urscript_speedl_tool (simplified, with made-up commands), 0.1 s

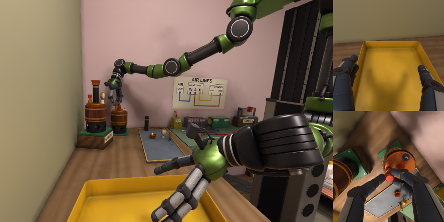R -311 151 1022, 3 100 3, 36 -4 93, 11, tips 0 -14 145, 12 14 146, -12 14 147. L 3 212 294, -81 57 -9, -9 3 100, 126, tips 0 75 145, 12 -74 147, -12 -74 147. Base. Camera 361, 1 18 98, 100 -6 0

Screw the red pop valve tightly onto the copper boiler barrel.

right: speedl(in_tool([0.000, -0.007, 0.001, 0.02, -0.03, 0.83]), a=5)
right: rq_move(255)
right: set_thumb([0.000, 0.000, 0.000])
right: set_index([0.000, 0.000, 0.000])
right: set_middle([0.000, 0.000, 0.000])
left: speedl(in_tool([0.000, 0.000, 0.000, 0.00, 0.00, 0.00]), a=5)
left: rq_move(0)
left: set_thumb([0.000, 0.000, 0.000])
left: set_index([0.000, 0.000, 0.000])
left: set_middle([0.000, 0.000, 0.000])
set_base([0.000, 0.000, 0.00])
